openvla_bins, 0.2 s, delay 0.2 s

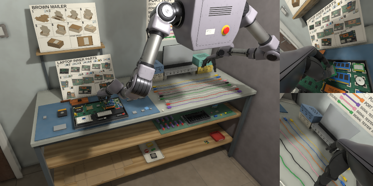R 556 -200 1578, 0 86 52, -58 -42 69, 96, tips 15 -12 123, 26 105 124, 5 106 125, -16 106 122, -40 102 103. L -238 48 1367, -5 72 69, 84 40 -36, 3, tips 14 -34 125, 21 -59 126, 5 -45 63, -12 -42 56, -28 -39 51. Base. Camera 814, 0 -86 -52

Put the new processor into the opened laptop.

128 128 128 128 128 128 255 128 128 128 128 128 128 128 128 128 128 128 128 128 128 128 108 131 123 119 148 136 0 128 128 128 128 128 128 128 128 128 128 128 128 128 128 128 128 128 128
